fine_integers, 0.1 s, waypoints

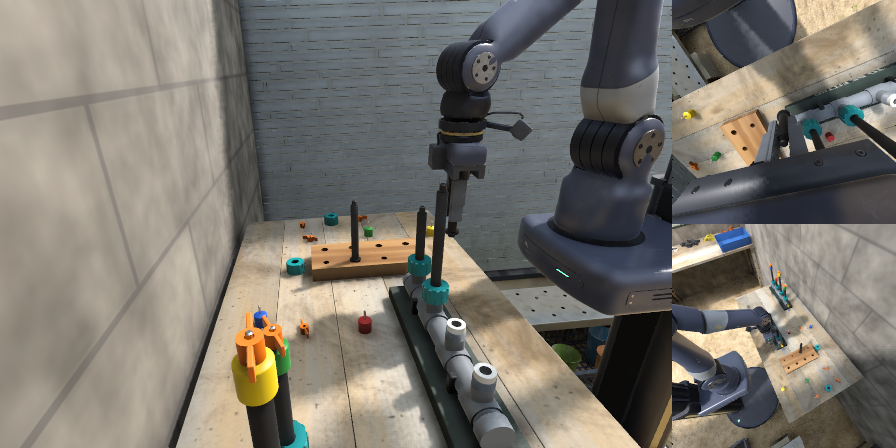R 384 70 166, 0 -1 -100, 11 99 -1, 14. Base. Camera 628 636 401, -7 -92 -39, -99 10 -4
38422,7020,16588,1741,31335,-162,1410,0,0,0

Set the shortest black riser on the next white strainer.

38628,10984,18087,1613,31448,-10,847,83,-26,-2
